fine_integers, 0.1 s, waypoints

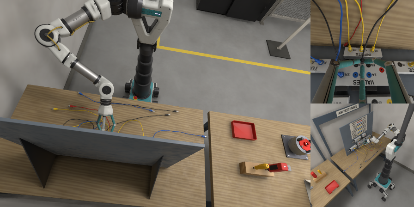R 658 -162 937, 72 5 -69, 28 89 36, 13, tips 0 -12 200, 10 7 198, -13 8 199. Base. Camera 911 23 1964, -45 7 -89, -10 99 13
65761,-16249,93682,5190,22899,2967,1294,0,-1189,20018,951,665,19818,-1293,783,19930,0,0,0

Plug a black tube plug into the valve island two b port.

66174,-16127,93405,4981,22933,3111,0,0,-385,19773,249,-434,19387,-1285,783,19935,40,-10,8
